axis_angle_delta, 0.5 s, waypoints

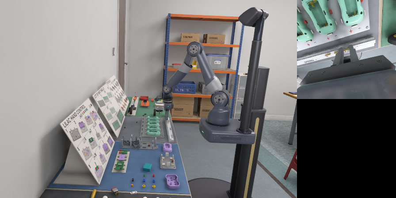R 396 -150 29, -1 0 -100, -1 -100 0, 21. Base. Camera 542 1524 582, 0 -97 -24, -100 -1 4

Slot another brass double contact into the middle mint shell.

position: 0.0 0.0 1.0; rotation: -0.29 -0.94 0.18 0.1; gripper: 1.8
base: 0.0 0.0 0.0
